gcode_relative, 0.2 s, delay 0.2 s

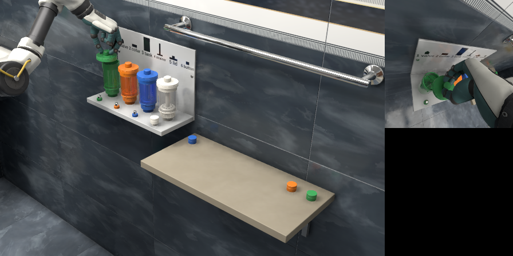R 529 -410 232, 6 7 -100, 60 -80 -2, 14, tips 15 33 124, 24 61 125, 5 62 125, -10 43 56, -22 42 51. Base. Camera -729 -1339 760, 80 39 -46, 45 -89 2

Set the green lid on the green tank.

G91 G1 X5.1 Y0.8 Z-3.4 A0.0 B0.0 C0.0 S0.0
